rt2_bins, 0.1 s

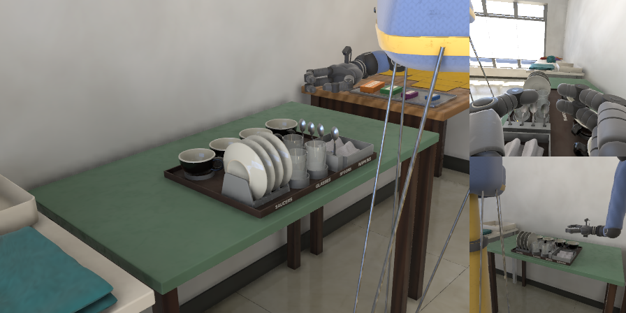R 350 -591 214, 50 86 -7, 87 -50 -1, 30, tips 0 -27 158, 15 25 160, -15 26 160. Base. Camera 144 954 618, 27 -89 -37, -96 -27 -5

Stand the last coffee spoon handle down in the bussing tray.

0 128 128 134 128 128 128 205 128 128 128 128 128 128 128 128 128 128 128 128
